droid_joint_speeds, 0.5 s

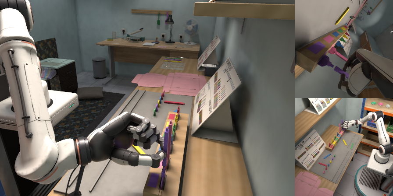R joints 47 44 95 -52 -103 -17, 714 -292 979, 100 -3 0, 3 100 0, 1, tips 25 50 154, 26 81 157, 9 64 89, -14 61 80, -31 59 72. Torso joints 472. Base. Camera 743 -712 1315, -18 89 -42, 98 21 3

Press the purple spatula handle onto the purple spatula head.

[0.00, 0.02, -0.02, -0.02, 0.00, 0.03, 1.00, 0.000, 0.000, 0.000, 0.000, 0.000, 0.000, 0.000, 0.000, 0.000, 0.000, 0.000, 0.000, 0.000, 0.000, 0.000, 0.000, 0.000, 0.000, 0.000]
